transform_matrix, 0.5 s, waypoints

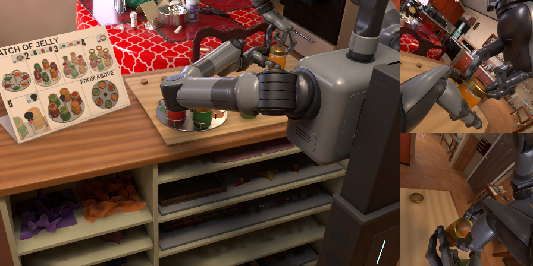R 541 -151 228, 1 0 -100, -83 -57 0, 51, tips 16 13 124, 27 81 125, 6 80 125, -14 43 56. L 540 -144 180, -50 -85 -20, -86 50 0, 95, tips 17 9 123, 29 -102 125, 6 -103 125, -13 -41 67. Base. Camera -694 875 870, 73 -42 -54, -48 -88 4
right matrix: 0.565 -0.825 0.005 0.541 -0.825 -0.565 0.001 -0.151 0.002 -0.005 -1.000 0.228; gripper: 0.051; thumb: 0.016 0.013 0.124; index: 0.027 0.081 0.125; middle: 0.006 0.080 0.125; ring: -0.014 0.043 0.056
left matrix: -0.097 -0.863 -0.495 0.540 -0.174 0.505 -0.846 -0.144 0.980 0.004 -0.200 0.180; gripper: 0.095; thumb: 0.017 0.009 0.123; index: 0.029 -0.102 0.125; middle: 0.006 -0.103 0.125; ring: -0.013 -0.041 0.067
base: 0.000 0.000 0.000

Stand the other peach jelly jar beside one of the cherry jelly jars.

right matrix: 0.562 -0.827 0.008 0.542 -0.827 -0.562 -0.002 -0.149 0.006 -0.005 -1.000 0.229; gripper: 0.036; thumb: 0.019 0.044 0.117; index: 0.026 0.065 0.123; middle: 0.006 0.065 0.120; ring: -0.013 0.043 0.056
left matrix: -0.098 -0.866 -0.491 0.538 -0.177 0.500 -0.847 -0.148 0.979 0.003 -0.202 0.178; gripper: 0.096; index: 0.029 -0.103 0.125; ring: -0.013 -0.040 0.067
